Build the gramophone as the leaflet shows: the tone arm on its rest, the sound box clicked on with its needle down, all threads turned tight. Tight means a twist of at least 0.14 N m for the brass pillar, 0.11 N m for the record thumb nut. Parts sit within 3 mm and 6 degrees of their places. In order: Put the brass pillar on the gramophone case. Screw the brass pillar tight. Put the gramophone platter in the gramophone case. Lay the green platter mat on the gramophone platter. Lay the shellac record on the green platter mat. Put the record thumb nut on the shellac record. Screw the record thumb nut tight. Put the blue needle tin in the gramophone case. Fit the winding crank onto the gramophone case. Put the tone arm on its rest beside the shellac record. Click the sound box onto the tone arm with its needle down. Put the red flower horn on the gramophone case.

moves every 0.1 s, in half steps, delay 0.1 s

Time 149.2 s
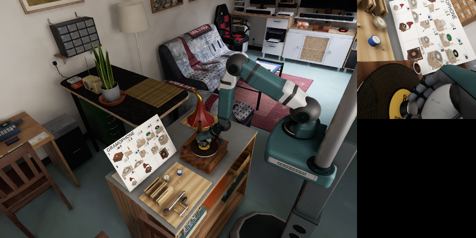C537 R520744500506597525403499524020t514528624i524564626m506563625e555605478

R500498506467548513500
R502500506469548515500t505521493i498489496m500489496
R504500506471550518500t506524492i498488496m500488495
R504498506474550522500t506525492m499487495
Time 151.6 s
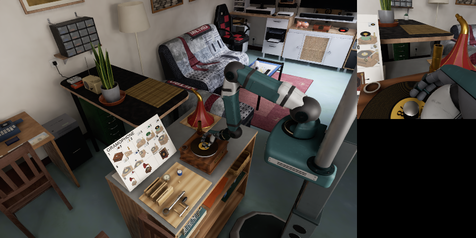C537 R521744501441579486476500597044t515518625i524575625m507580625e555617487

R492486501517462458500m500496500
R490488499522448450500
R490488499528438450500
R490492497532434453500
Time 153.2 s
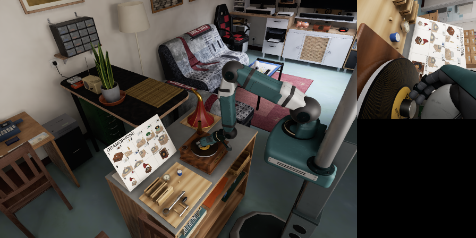C537 R520744500489577562402500483034t515522624i524570625m507571625e551612477

Rt500504500i500495500m500495500
Rt500504500i500495500m500494500
Rt500504500i500495500m500494500
Rt500499500i500494500m500494500
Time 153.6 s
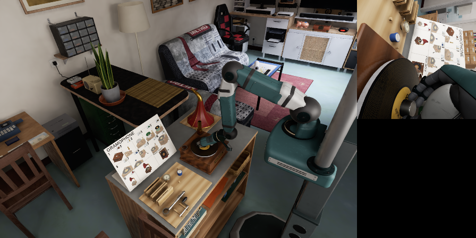C537 R520744500489577562401500483024t515525624i524565626m507564626e550612477

Rt500505499i500497499m499497499
Rt501515496i499493497m499494496
Rt502525492i498489496m499490494
Rt503526491i498488496m500489494
R500500502496502498500t502518495i499491498m500492497
R500500502490506497500t502520494i499490497m500491497
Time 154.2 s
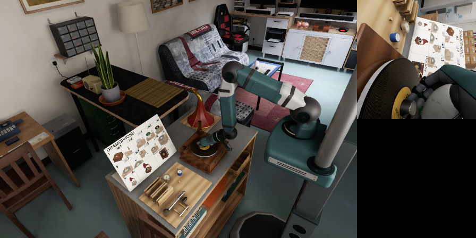C537 R520744500489577562401500483020t515528624i524564625m506562625e550612477

R498498504480516498500t502523493i498489496m499490496
R499498506470526496500t503524492i498488496m499489495
R499498508462534497500t503517495i498492498m500492497
R499496508460540501500t504519494i498491497m500491496
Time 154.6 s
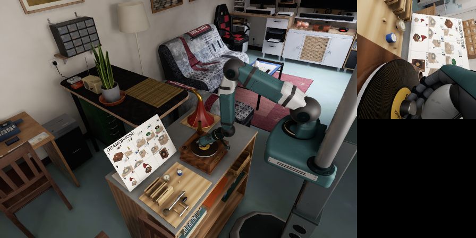C537 R520744500496585552400500493020t514528624i524563625m506562625e552608477

R499496508460544503500t505522493i498490496m500490496
R499498510462546505500t506524492i498488496m499489496
R501498508465548509500t508524492
R503498508467550513500
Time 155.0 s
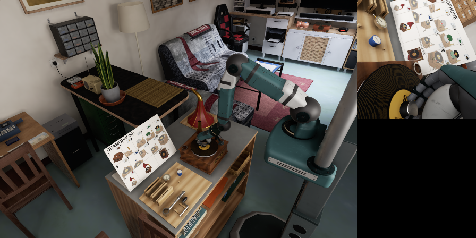C537 R520744500506597525403500524019t510528624i524562625m506563624e555604478

R503498508469550515500t510524492
R505498508469550517500
R505498508472550520500t513523492m500488495
R504498506474550522500
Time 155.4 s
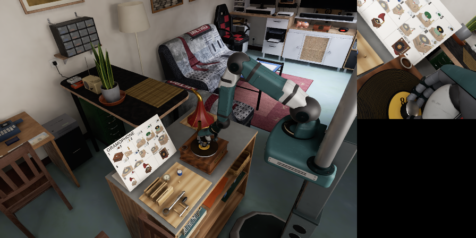C537 R520744501500600500417500556018t508529623i524562625m506563625e557604480

R506500505476550526500
R508500505476548528500t514523492
R508502503479548532500
R508502503481546536500t515524492
